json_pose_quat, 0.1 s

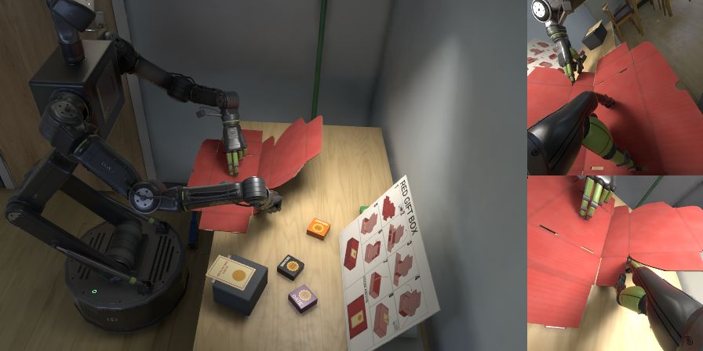R 610 -242 805, 3 -8 -100, 32 95 -6, 43, tips 28 85 89, 25 146 94, 4 139 114, -10 38 59, -21 38 55. L 480 29 797, 2 1 -100, -26 97 0, 96, tips 15 12 123, 23 -106 124, 7 -107 125, -10 -40 66, -22 -39 60. Base. Camera 641 -1244 1888, -2 74 -67, 100 5 2
{"right": {"position": [0.610, -0.242, 0.805], "rotation": [0.019, 0.162, 0.986, -0.036], "gripper": 0.043, "thumb": [0.028, 0.085, 0.089], "index": [0.025, 0.146, 0.094], "middle": [0.004, 0.139, 0.114], "ring": [-0.010, 0.038, 0.059], "little": [-0.021, 0.038, 0.055]}, "left": {"position": [0.480, 0.029, 0.797], "rotation": [0.010, -0.131, 0.991, 0.002], "gripper": 0.096, "thumb": [0.015, 0.012, 0.123], "index": [0.023, -0.106, 0.124], "middle": [0.007, -0.107, 0.125], "ring": [-0.010, -0.040, 0.066], "little": [-0.022, -0.039, 0.060]}, "base": [0.000, 0.000, 0.000]}

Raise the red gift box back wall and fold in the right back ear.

{"right": {"position": [0.613, -0.252, 0.799], "rotation": [0.028, 0.172, 0.984, -0.036], "gripper": 0.050, "thumb": [0.029, 0.079, 0.092], "index": [0.026, 0.147, 0.093]}, "left": {"position": [0.477, 0.027, 0.785], "rotation": [-0.004, -0.064, 0.998, 0.025], "middle": [0.010, -0.106, 0.126], "little": [-0.021, -0.039, 0.061]}}
